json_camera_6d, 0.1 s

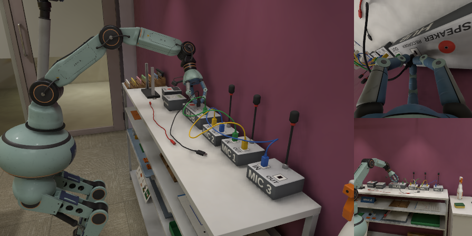R 95 -76 1153, 20 96 -20, 70 0 71, 11, tips 0 -16 146, 7 4 142, -14 8 146. Base. Camera 424, 0 -94 -35
{"arm": {"position": [0.095, -0.076, 1.153], "rotation": [-0.680, 0.280, 0.677, 0.705, -0.004, 0.709], "gripper": 0.011, "thumb": [0.000, -0.016, 0.146], "index": [0.007, 0.004, 0.142], "middle": [-0.014, 0.008, 0.146]}, "base": [0.000, 0.000, 0.000]}

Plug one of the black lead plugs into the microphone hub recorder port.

{"arm": {"position": [0.094, -0.075, 1.154], "rotation": [-0.680, 0.280, 0.678, 0.705, -0.004, 0.709], "gripper": 0.000, "thumb": [0.000, -0.009, 0.144], "index": [0.007, 0.004, 0.142], "middle": [-0.008, 0.001, 0.142]}, "base": [0.000, 0.000, 0.000]}
